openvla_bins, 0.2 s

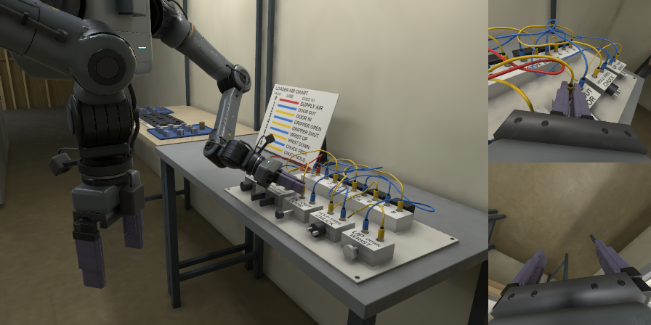R -188 139 544, -1 95 30, 23 -29 93, 94. L 155 67 1040, 88 43 -20, -34 28 -90, 11. Base. Camera 456, 1 -95 -30

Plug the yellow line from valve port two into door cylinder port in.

128 128 128 128 128 128 255 127 134 131 129 128 128 0 128 128 128
